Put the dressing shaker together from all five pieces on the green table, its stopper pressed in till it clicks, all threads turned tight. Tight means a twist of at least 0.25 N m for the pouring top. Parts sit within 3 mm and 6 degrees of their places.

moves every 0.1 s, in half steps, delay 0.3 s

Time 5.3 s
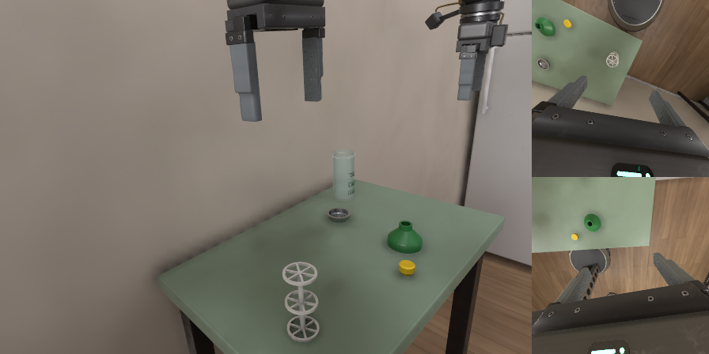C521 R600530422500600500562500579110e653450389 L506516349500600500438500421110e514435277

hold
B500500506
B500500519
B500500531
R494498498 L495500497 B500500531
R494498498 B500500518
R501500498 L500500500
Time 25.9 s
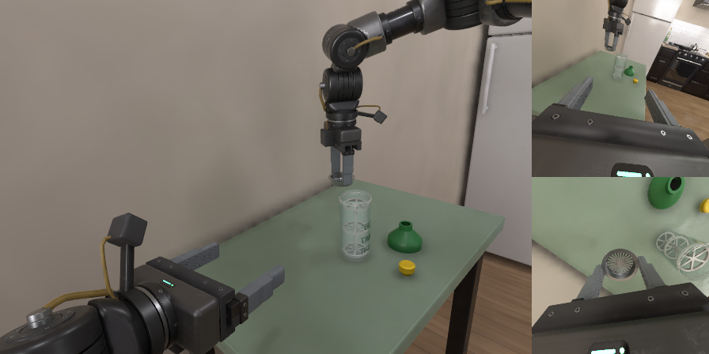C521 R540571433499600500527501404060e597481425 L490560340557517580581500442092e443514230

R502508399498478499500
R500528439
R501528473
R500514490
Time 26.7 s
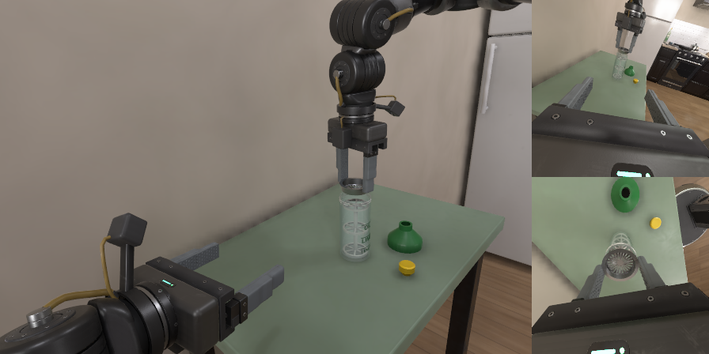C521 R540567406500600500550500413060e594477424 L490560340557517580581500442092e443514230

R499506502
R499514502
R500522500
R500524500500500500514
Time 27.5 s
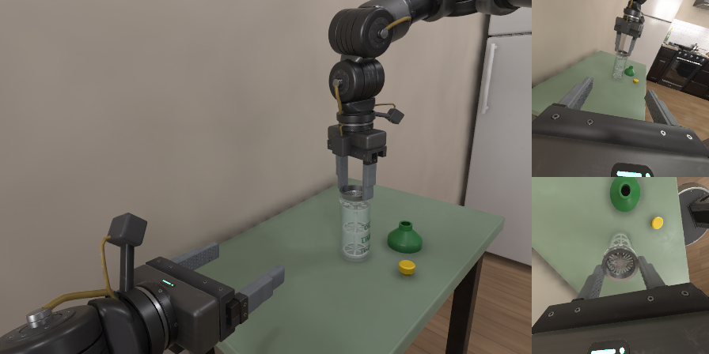C521 R540572406500600500550500413072e593479424 L490560340557517580581500442092e443514230

hold
R516488503500496500500 L512508517
R538480507500490500508 L528518538
R570478515500474500500 L550530566e514530575
R596490521498456499517 L565538585e523540596
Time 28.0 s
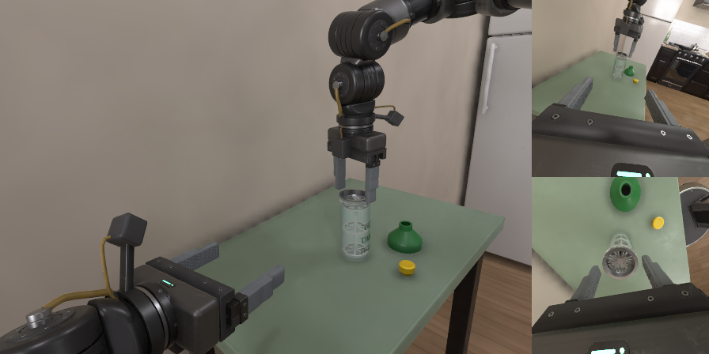C521 R541571406500600500550500414074e594479424 L491561341557517580581500442092e444514231

R609518523498442499500 L576544597e535548607
R603552521498436499503 L578548601
R577582516501440498500 L577550602
R548594510501450498500 L575550601
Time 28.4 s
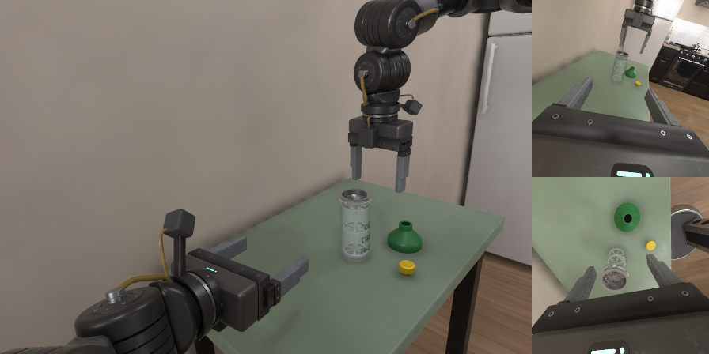C521 R557570410500600500571500430091e612480426 L502568356558517580581500442092e448522248

R522582505500470500500 L575550601
R509556502500488500500 L574550600
R503528500 L576546600
R501510498 L570542592
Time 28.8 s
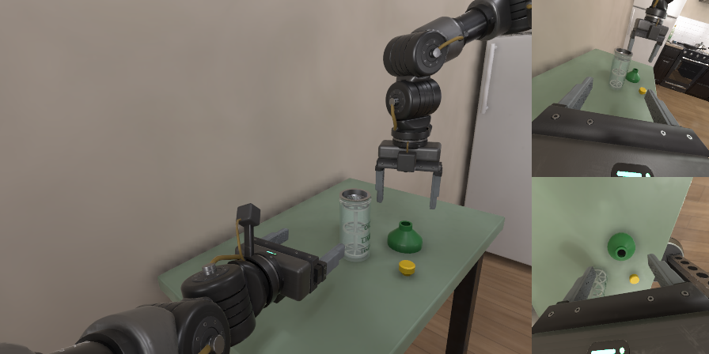C521 R569586412500600500591500458092e621491426 L518578376558517580581500441092e460533268

L555534572
L537526550
L517514524
L505504507
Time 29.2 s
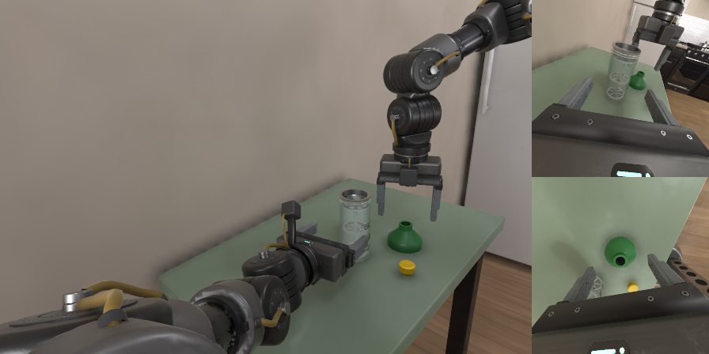C521 R569590412500600500591500459092e621493427 L532586394558517580581500441092e478542284

hold
hold
L500500500
R500508500 L505502507
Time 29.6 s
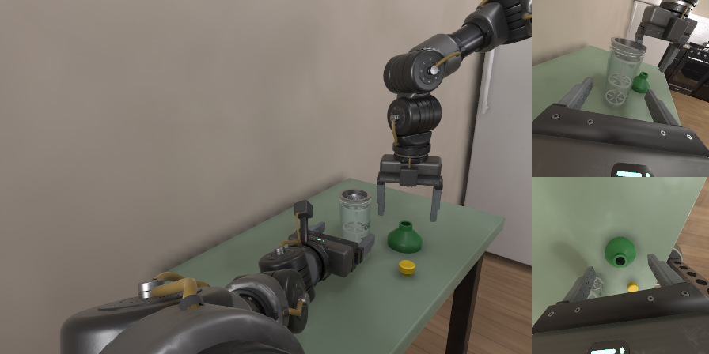C521 R569590412500600500591500459092e621493427 L534588397557517580581500442092e482544287

R500524500e499522502 L512506520
R500548500e495536503 L525508536500500500496
R502568501 L536512552
R502570501 L538512551
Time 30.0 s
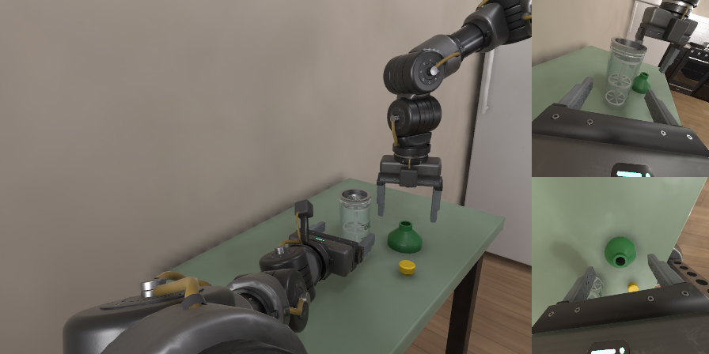C521 R569592412500600500591500459092e620494427 L535588399557517580581500442092e483544288

R501554498 L530510539
R500530497502500501460 L515504522500498500460
R497512498502500501460 L505500509500498500460
R498502499500500500460 L500500500500500500460
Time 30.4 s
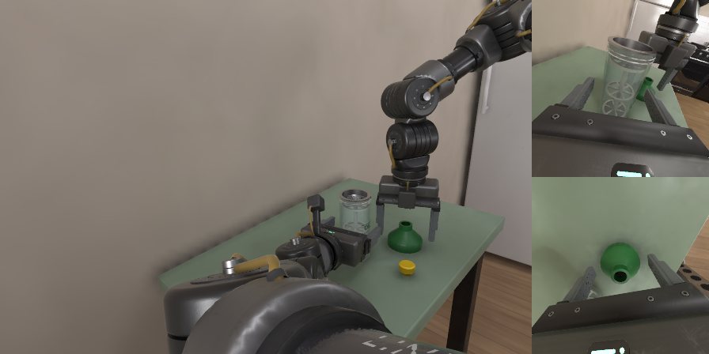C521 R570605412500600500591499458092e618501427 L542590408557517580581500442088e497546296

R500498500500500500460 L501500498500500500460
R500498500500500500490 L500500500500500500490
R500500500500500500490 L500500500500500500490
R498486499500500500490 L500500500500500500490
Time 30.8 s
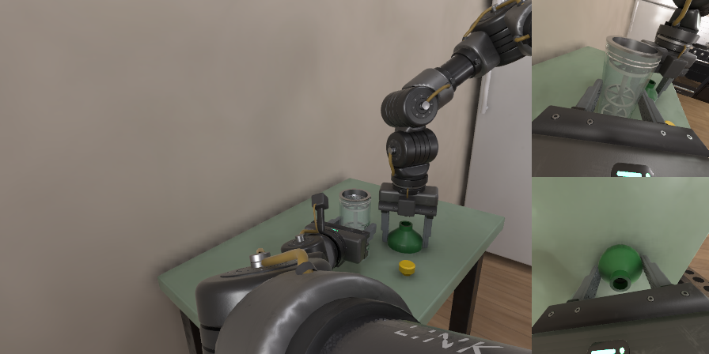C521 R569606412500600500591500458070e617502427 L542590409557517580581500442061e499547297

R498462499
R496426499
R494392498
R485368496500492500500e514436496
